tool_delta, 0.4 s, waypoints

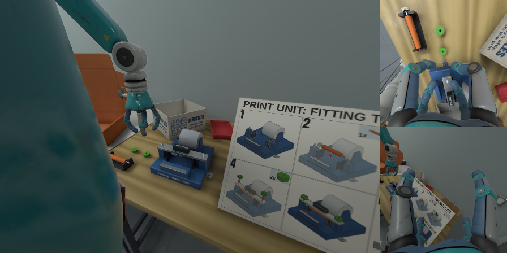R 384 -89 -18, -21 7 97, 92 36 18, 126, tips 0 -73 123, 72 0 123, 0 72 123, -72 0 123. L -155 205 384, 1 100 0, -23 0 97, 44, tips 0 28 123, 29 0 123, 0 -29 124, -29 0 123. Base. Head 54 27. Camera 334, 0 46 89, 100 0 0

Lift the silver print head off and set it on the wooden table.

R500501499500500500500 L466476481500500493492t500499500i498500500m500504500r502500500 B500500500 E499499
